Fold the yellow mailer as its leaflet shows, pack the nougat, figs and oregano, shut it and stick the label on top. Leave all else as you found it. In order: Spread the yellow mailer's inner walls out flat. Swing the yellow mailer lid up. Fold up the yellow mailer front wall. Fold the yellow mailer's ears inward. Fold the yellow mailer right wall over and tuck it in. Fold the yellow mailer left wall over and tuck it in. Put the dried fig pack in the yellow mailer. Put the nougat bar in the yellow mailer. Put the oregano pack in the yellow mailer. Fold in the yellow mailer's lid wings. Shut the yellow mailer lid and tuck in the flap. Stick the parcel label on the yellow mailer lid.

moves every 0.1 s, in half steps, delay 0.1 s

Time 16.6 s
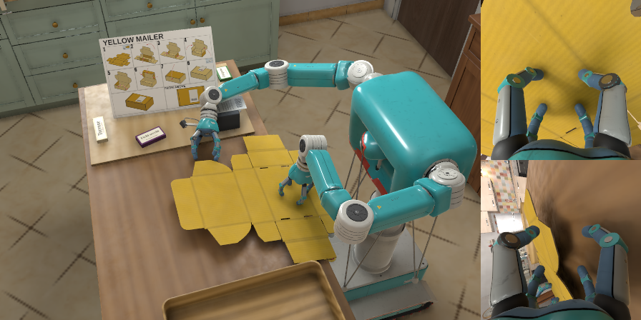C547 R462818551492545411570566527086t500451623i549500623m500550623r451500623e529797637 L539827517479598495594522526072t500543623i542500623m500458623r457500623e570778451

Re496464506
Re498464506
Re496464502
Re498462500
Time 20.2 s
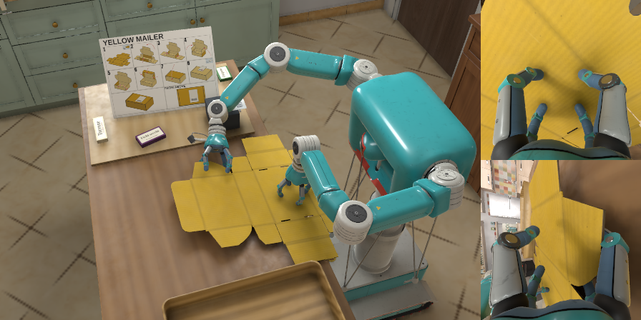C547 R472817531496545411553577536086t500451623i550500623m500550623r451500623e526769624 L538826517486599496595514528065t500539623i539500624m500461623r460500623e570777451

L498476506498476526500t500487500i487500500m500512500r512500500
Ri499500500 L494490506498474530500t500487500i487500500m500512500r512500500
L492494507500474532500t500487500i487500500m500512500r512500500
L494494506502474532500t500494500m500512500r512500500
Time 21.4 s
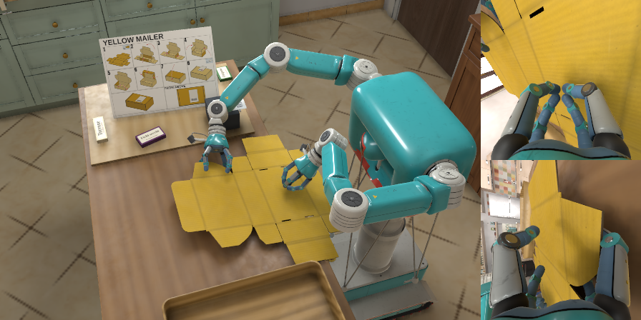C547 R472817531496545411553577536086t500451623i549500623m500550623r451500623e526769624 L532820521431569480537558572014t500514623i513500622m500487623r487500623e568771460

L494504504510486527500e496478530
L494508504507490520500e496482526
L498518502e499484520
L500526500e499490512
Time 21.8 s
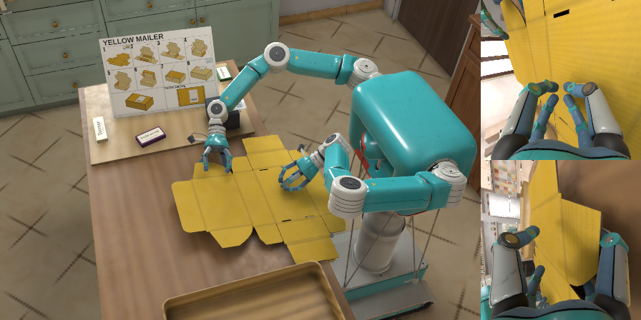C547 R472817531496545411553577536086t500451623i549500623m500550623r451500623e526769624 L530822522421557478520558579015t500514623i514500623m500486623r485500623e567766466

L500530498500500500500
L500518500
Ri500500501 Lt500501500
R510484503493492514500 Lr497500501
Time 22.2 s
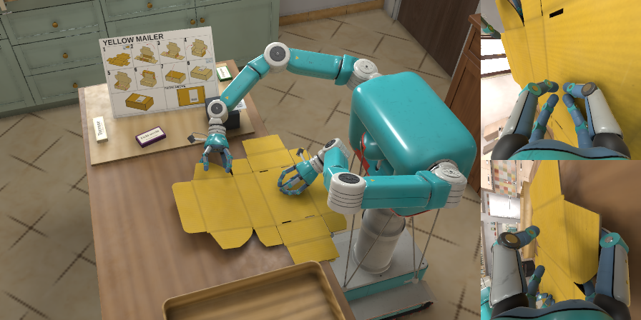C547 R472817531496545411553577536086t500451623i549500623m500550623r451500623e526769624 L530827521421557477519558579014t500513623i514500623m500486623r488500622e567767467

R530460506482478537500 Lt500502501r496500501
R547444507475470550500i499500500 Lt500503501r495500502
R553446507473466552500 Lr494500502
R555454508475466552500 Lt500505502r493500502
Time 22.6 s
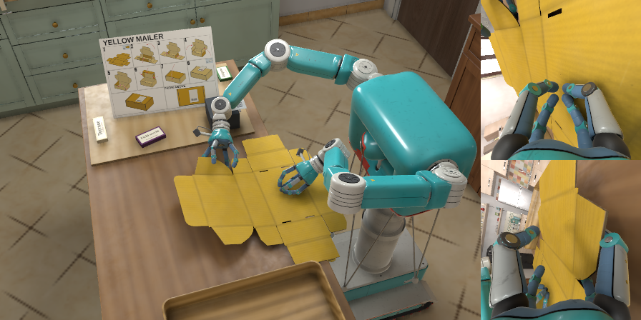C547 R479809533501531405523592530086t500451623i552500623m500550623r451500623e528773636 L530827521421557477519558579013t500512622i514500623m500486623r489500622e567767467

R559462510477466552500i495500500 Lr492500503
R563466512479466551500i494500500 Lt500506503
R565472514483468553500i493500500e512512533 Lt500507503r491500504
R565480516485468553500i493500500e512508529 Lt500508504r490500504
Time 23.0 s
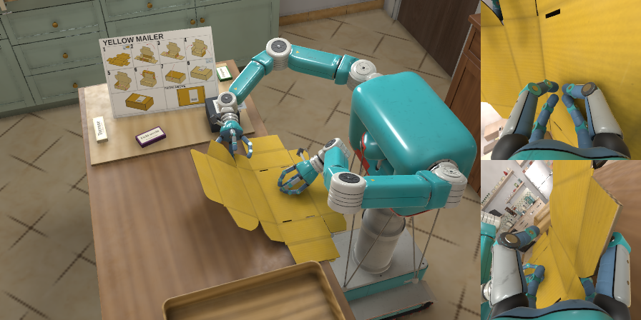C547 R491801536514518403479597515086t500451623i552500623m500550623r451500623e530777644 L530826521421557477519558579012t500512621i514500623m500486623r489500621e567767467

R567488516485468551500i493500500e510508523 Lr489500504
R565494518485468551500 Lt500509504r489500504
R563500520485468549500 Lr489500504
R561506520485468547500m500498500 Lr489500504
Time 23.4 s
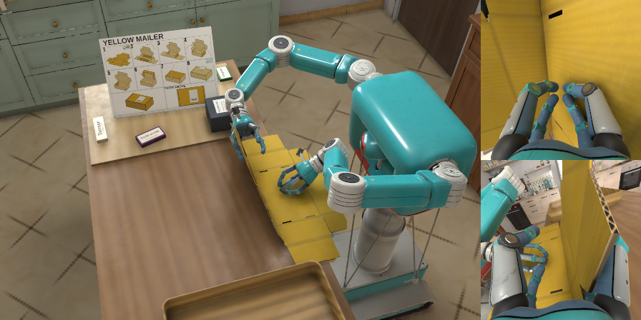C547 R505798540529516406442581496087t500451623i547500623m500551623r451500623e533780650 L530827521421557477519558579014t500513623i514500623m500486623r488500623e567767467

R557512520487468549500 Lt500508503r489500503
R552516523489468547500i499500501m500497500 Lr489500503
R546518523491468545500i500500501m500496500
R538518522497466542500i501500501e498494496 Lr489500503
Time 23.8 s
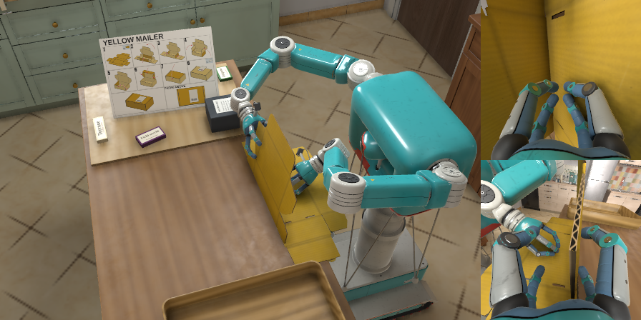C547 R516801545542519411422557475087t500451623i546500623m500551623r451500623e534782652 L530827521421557477519558579016t500515624i514500623m500486623r486500623e567767467

R530518522501464538500i501500500m500496499e495484490
R521518521504466534500i501500500e493490486
R519518519508466532500m500496500e493488484 Lt500506502
R517518519510464531500i501500500
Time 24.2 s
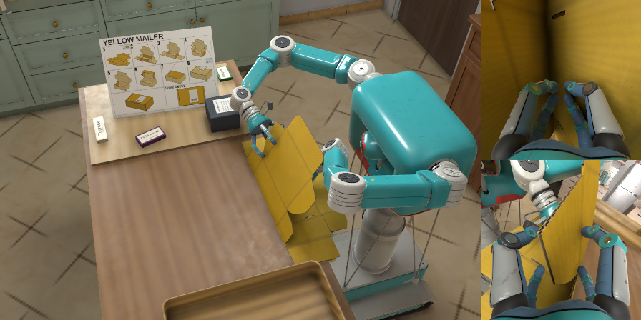C547 R524807550557536426418530451085t500451623i548500624m500549622r451500623e533780650 L530827521421557477519558579016t500515624i514500623m500486623r486500623e567767467

R515516517512464531500
R515514513510472525500i497500500m500501501
R511508507505486512500m500502500
R508504503502494504500i490500500m500502500 Lt500505501r489500502
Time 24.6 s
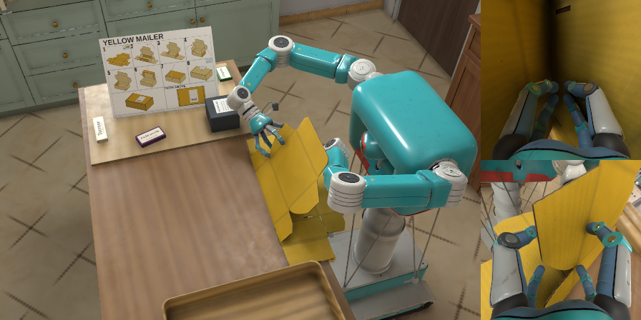C547 R525810553562551441425519437083t500451623i557500623m500547623r451500623e531777647 L530826522421557478519558579017t500516624i514500623m500486623r486500623e567767467

Ri488500500 Lt500504501
R504496496500508494500i486500500m500501500
R497488488495526482500i484500501
R489482483490536473500i484500501 Lt500503501r489500503
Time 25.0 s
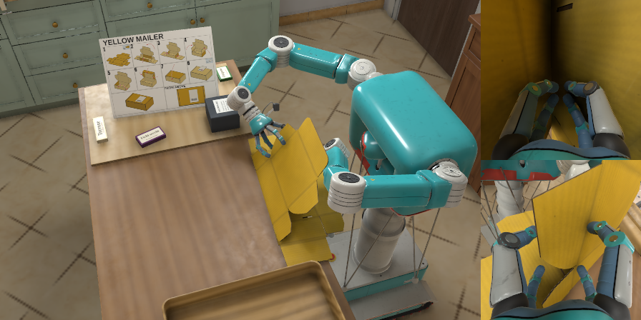C547 R526810553562549439423521440085t500451623i554500622m500549623r451500623e532778648 L530827522421557478519558579017t500517623i514500623m500486623r485500623e567767467

R485480481490538467500i488500500
R481478479492538464500e509510519 Lt500502501
R474476478493538460500i498500500
R466474476499536456500i501500501
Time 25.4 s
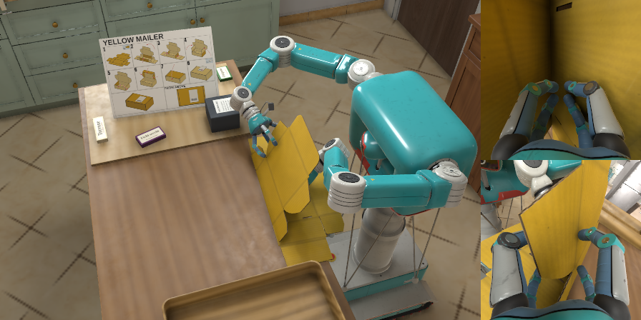C547 R521805548551530419417539461085t500451623i541500623m500549623r451500623e534781652 L530827522421557477519558579017t500516623i514500623m500486623r485500623e567767467

R460474477505534454500i503500501 Lt500501502r490500504
R454476475509534451500i504500501 Lt500501501
R448478473511534449500i504500500 Lt500501501
R442484476513534447500i505500500e489486479
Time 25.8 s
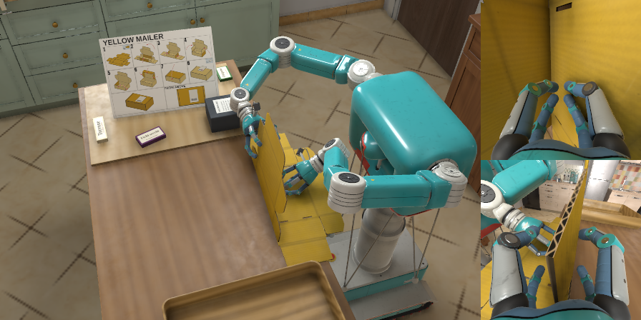C547 R511800542537517409430569484085t500451623i544500624m500549623r451500623e533781650 L530827522421557477519558579017t500516624i514500623m500486623r485500624e567767467

R438492476515532447500e488480475 Lt500501501
R453496481513524459500i503500500
R479498491507512482500 Lt500501500r491500502
Lt500501500
